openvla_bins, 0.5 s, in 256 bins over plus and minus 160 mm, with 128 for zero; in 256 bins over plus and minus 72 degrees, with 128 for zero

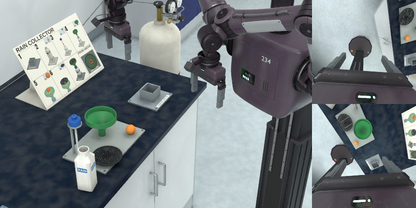R -142 -201 1976, 1 82 57, -62 -44 65, 110. L 165 -27 1685, 1 82 57, -62 -44 65, 110. Base. Camera 1319, -1 -82 -57

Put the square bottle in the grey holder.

128 128 128 128 128 128 255 128 128 128 128 128 128 255 230 181 114
